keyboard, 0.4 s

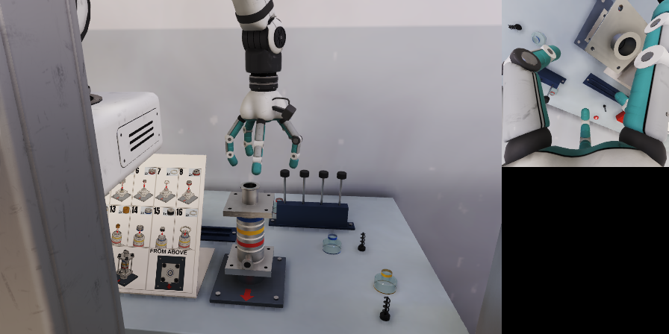R 25 260 791, 0 100 0, -90 0 44, 116, tips 0 -69 147, 112 -36 130, 38 52 147, -38 52 147, -112 -36 130. Base. Camera 520, 0 34 94, 100 1 0

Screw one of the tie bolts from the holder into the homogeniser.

> d23 f11 w60 e24 x30 thumb 0 10 0 middle -9 -11 0 ring 8 -11 0
